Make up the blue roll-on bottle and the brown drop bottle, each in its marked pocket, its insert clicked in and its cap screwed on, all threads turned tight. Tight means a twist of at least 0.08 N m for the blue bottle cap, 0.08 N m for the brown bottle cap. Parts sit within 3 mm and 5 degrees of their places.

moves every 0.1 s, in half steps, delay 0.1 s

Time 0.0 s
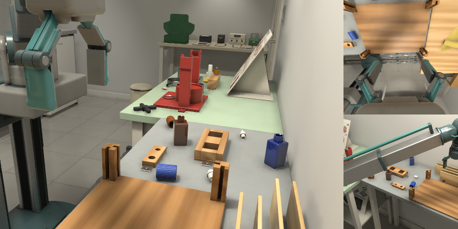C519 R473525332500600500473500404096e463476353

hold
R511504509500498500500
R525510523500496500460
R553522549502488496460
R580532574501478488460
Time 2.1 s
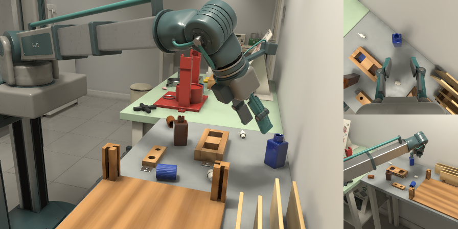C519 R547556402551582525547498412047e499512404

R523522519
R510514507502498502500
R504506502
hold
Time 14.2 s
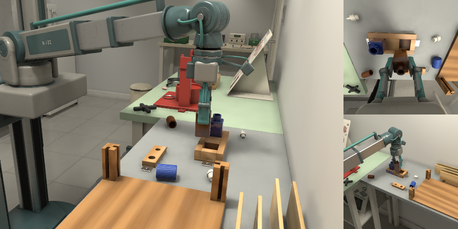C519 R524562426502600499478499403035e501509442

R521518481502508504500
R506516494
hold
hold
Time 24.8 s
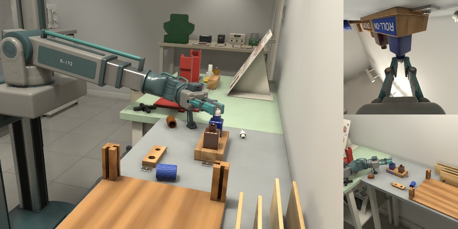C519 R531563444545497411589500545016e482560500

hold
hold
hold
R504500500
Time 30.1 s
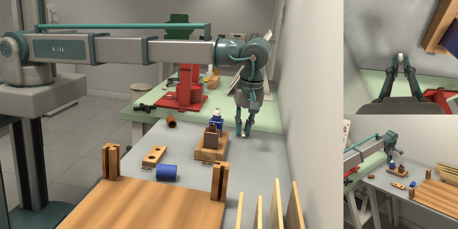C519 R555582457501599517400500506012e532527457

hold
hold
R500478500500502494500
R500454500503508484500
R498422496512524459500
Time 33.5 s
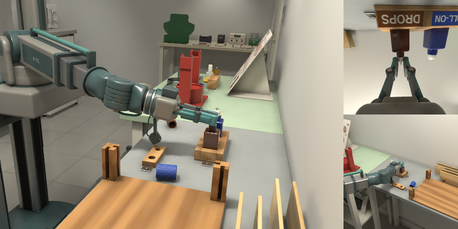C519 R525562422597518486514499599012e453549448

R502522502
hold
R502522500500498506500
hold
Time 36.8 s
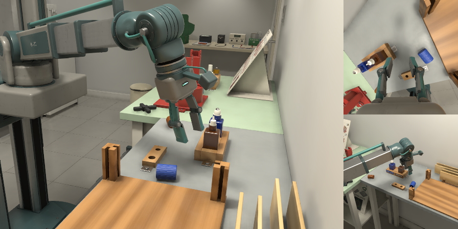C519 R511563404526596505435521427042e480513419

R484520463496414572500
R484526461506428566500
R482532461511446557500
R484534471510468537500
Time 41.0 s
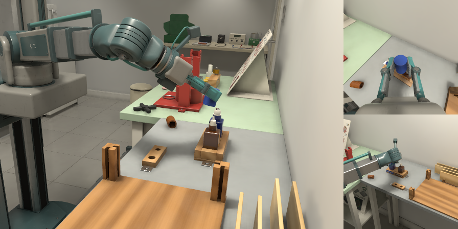C519 R526547431584548525530497405030e462521433

R531526556
R516532527508498494500
R505524510
hold
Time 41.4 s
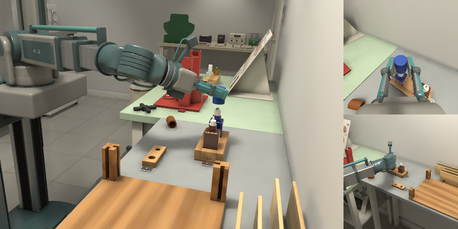C519 R531551441590533529531500405030e463532441

hold
R500502500
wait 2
R500508500
R500514500500500502500
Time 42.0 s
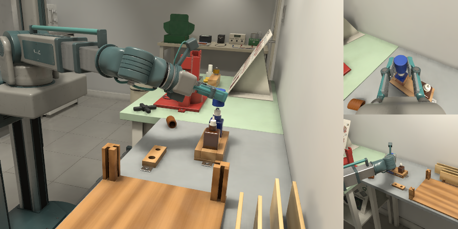C519 R531552441589534530531500405030e463534441

R500522500
R500526500
R500528500
R500528500
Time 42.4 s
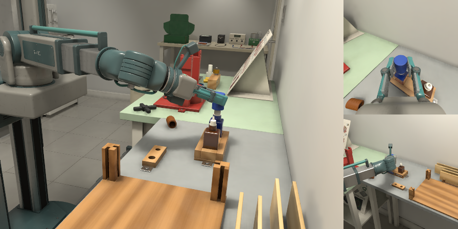C519 R531555441589534530531501405030e463536441

R500524500
R500520500
R500516500
R500512500
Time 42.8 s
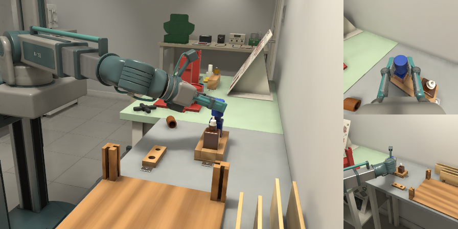C519 R531559441589534530531501405030e463539441

hold
hold
R500502500
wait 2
R500502500500500500515
hold
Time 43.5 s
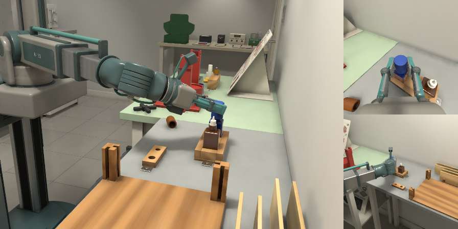C519 R531560441589534530531501405030e463541441

hold
hold
hold
hold
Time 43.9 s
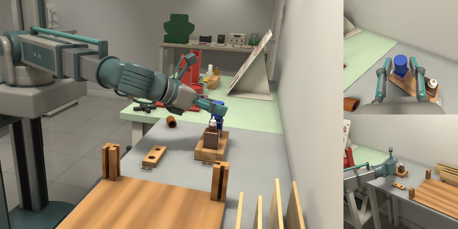C519 R531561441589534530531501405045e463541441

R500500500496498508500
R500500500491496525500
R502498500484482539500
R502498500477460551500
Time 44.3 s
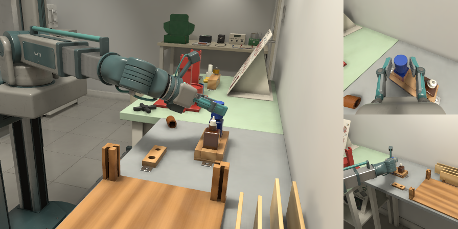C519 R531560441586541530533500406045e464539441

R504498498469438558500
R504498498465426558500
R502498498459418552500
R502498498455414547500
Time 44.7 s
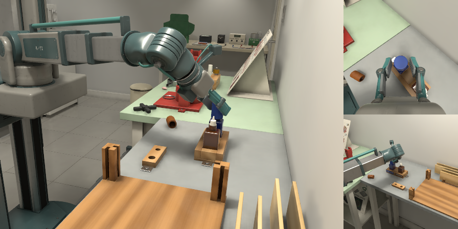C519 R532560441555571544563499422045e479524434

R502498500448412541500
R502500502442412535500
R502498504435410528500
R502500504433410520500
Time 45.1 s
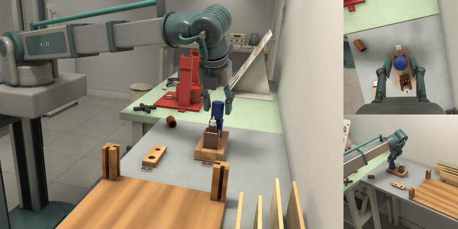C519 R532560441516592535593499462045e501513434

R502498504436404510500
R500500504450396501500
R500500502466388496500
R500500500482384497500
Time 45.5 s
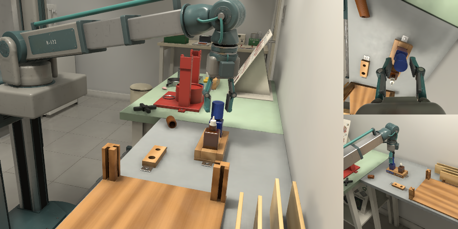C519 R532560441500600505598499519045e511508449

R500500500492394498500
R500500500498418500500
R500500502500448500460
R500500500500474500460
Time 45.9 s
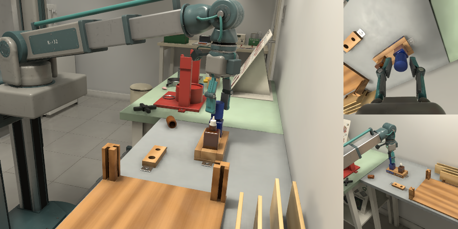C519 R532560441500600500572501570045e511508453

R500500500500490500460
R500500500500498500465
hold
hold
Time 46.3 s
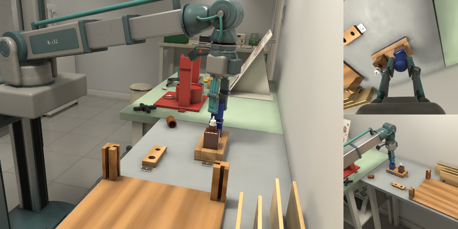C519 R532560441500600500567501575030e511508453

R500500500500520500500
R500500500500558500500
R500502500500598500500
R500502500500628500500
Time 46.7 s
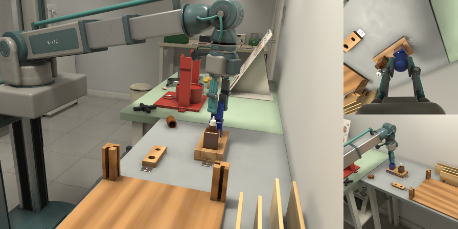C519 R532560441500600500579500561030e511508453

R500502500500644500500
R500502500500650500500
R500502500500652500500
R500502500500652500500
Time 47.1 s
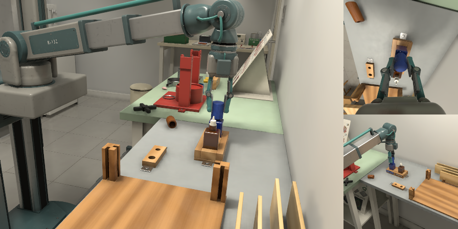C519 R533560441500600500599500484030e511508453

R500502500500652500500
R500502500500652500500
R500502500500652500500
R500502500500652500500
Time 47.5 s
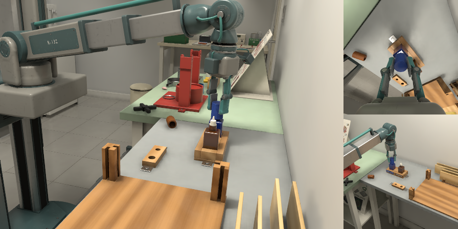C519 R533560441500600500550500413030e511508453

R500502500500652500500
R500502500500652500500
R500502500500652500500
R500502500500652500500
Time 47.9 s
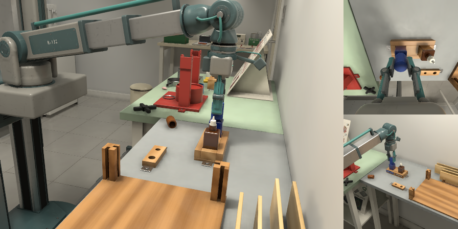C519 R533560441500600500464500407030e511508453

R500502500500652500500
R500502500500652500500
R500502500500652500500
R500502500502652500500
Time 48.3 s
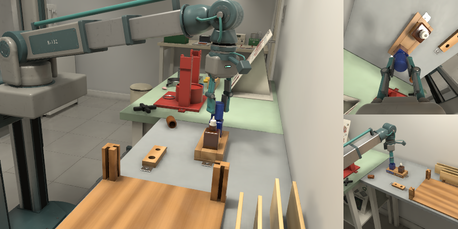C519 R533560441500600500405500468030e511508453

R500502500502652500500
R500502500502652500500
R500502500500652500500
R500502500500652500500
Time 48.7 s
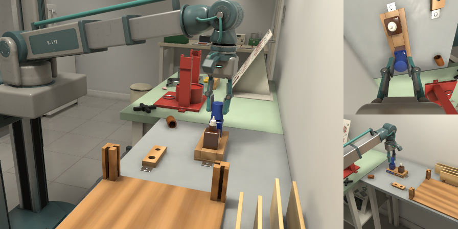C519 R533560441500600500416500554030e511508453

R500502500500652500500
R500500500500652500500
R500500500500634500500
R500500500500604500500
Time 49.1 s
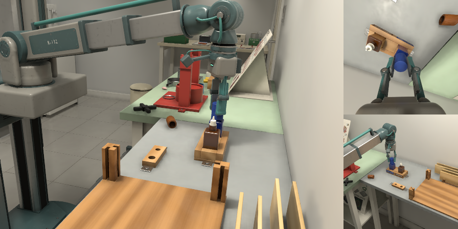C519 R533561441500600500488500599030e511508453

R500500500500568500512
R500500500500536500500
hold
hold
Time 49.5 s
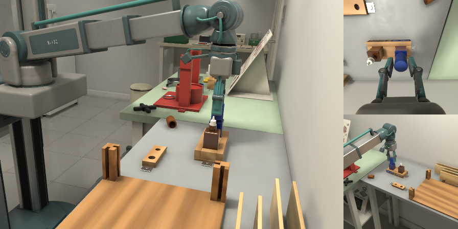C519 R532561441500600500527500596041e511508453

hold
hold
R500500500500460500500
R500500500500420500500
R500500500500380500500
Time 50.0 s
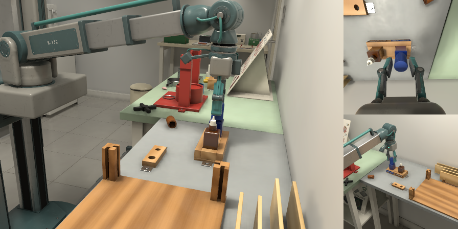C519 R533561441500600500523500597042e511508453

R500500500500362500500
R500500500500352500500
R500500500500350500500
R500500500500348500500
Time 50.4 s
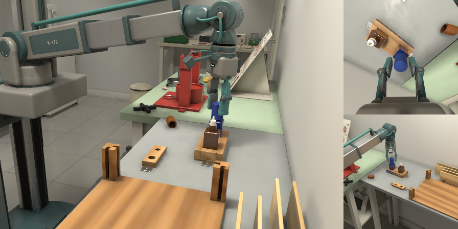C519 R532561441500600500451500587042e511508453

R500500500500348500500
R500500500500348500500
R500500500500348500500
R502500500500348500500
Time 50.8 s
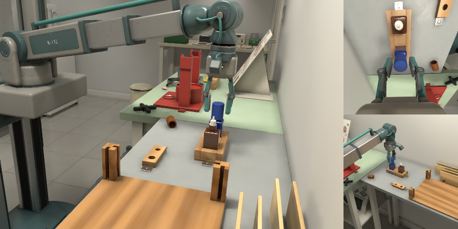C519 R532561441500600500401500517042e511508453

R502500500500348500500
R500500500500348500500
R500500500500348500500
R500500500500348500500
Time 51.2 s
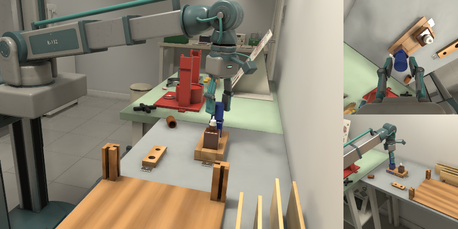C519 R533561441500600500424501435042e511508453

R500500500500348500500
R500502500500348500500
R500500500498348500500
R500500500498348500500
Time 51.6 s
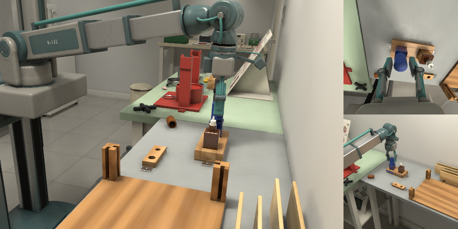C519 R533561441500600501503501400042e511508453

R500500502500348500500
R500500502500348500500
R500500500500348500500
R500500500500348500500
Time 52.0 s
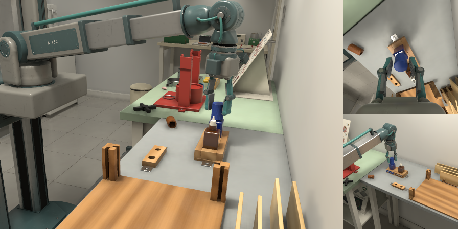C519 R533561441500600500579500439042e511508453

R500500500500348500500
R500500500500348500500
R500500500500354500500
R500500500500380500500
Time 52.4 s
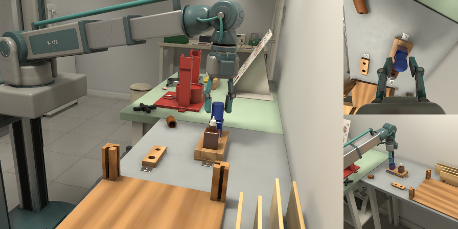C519 R533561441500600500597500523042e511508453

R500500500500414500460
R500500500500450500460
R500500500500478500460
hold
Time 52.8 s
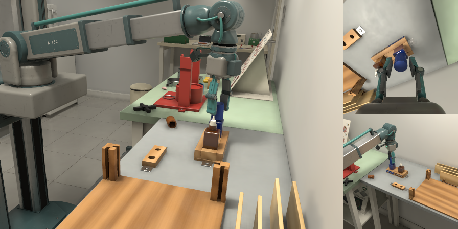C519 R533561441500600500569500573041e511508453

R500500500500498500466
hold
R500500500500506500500
R500500500500540500500
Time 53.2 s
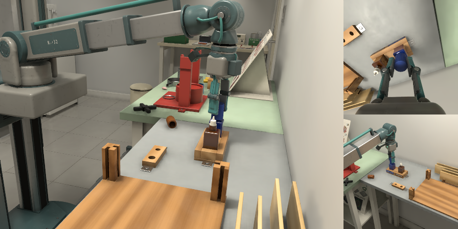C519 R533561441500600500566500575030e511508453

R500500500500580500500
R500502500500616500500
R500502500500636500500
R500502500500646500500
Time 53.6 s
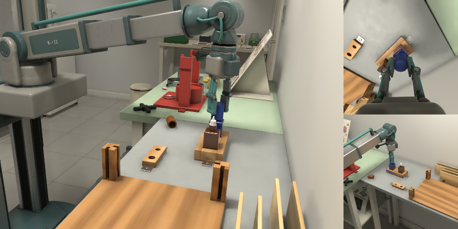C519 R533561441500600500589500546030e511508453

R500502500500650500500
R500502500500652500500
R500502500500652500500
R500502500500652500500
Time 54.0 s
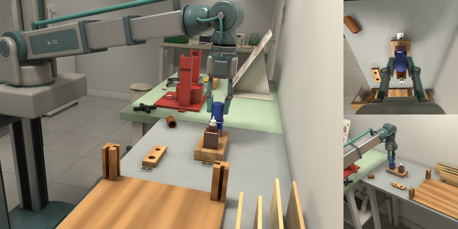C519 R533561441500600500593500463030e511509453

R500502500500652500500
R500502500500652500500
R500502500500652500500
R500502500500652500500
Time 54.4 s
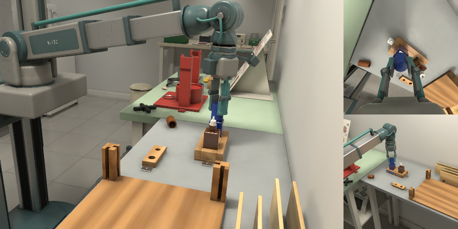C519 R533561441500600500530500405030e511509453

R500502500500652500500
R500502500500652500500
R500502500500652500500
R500502500500652500500
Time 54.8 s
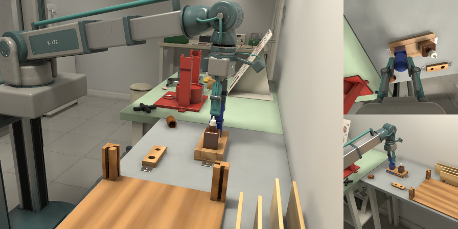C519 R533561441500600500445500416030e511509453

R500502500500652500500
R500502500500652500500
R500502500500652500500
R500502500500652500500
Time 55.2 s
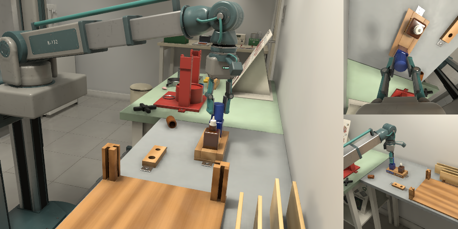C519 R533561441500600500401500490030e511509453

R500502500500652500500
R500500500500652500500
R500500500500652500500
R500500500500652500500
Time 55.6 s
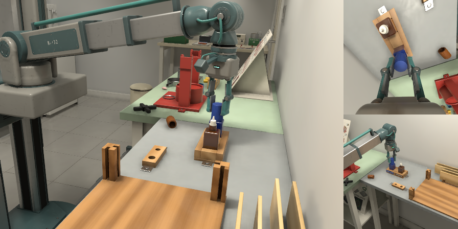C519 R533561441500600500429500570030e511509453

R500500500500648500500
R500500500500622500500
R500500500500588500512
R500500500500550500500
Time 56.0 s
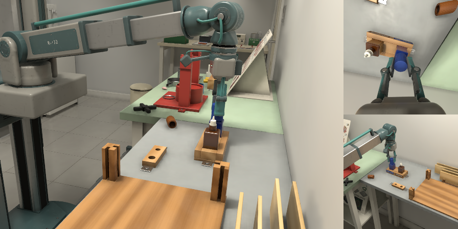C519 R533561441500600500505500600030e511509453

hold
hold
hold
hold
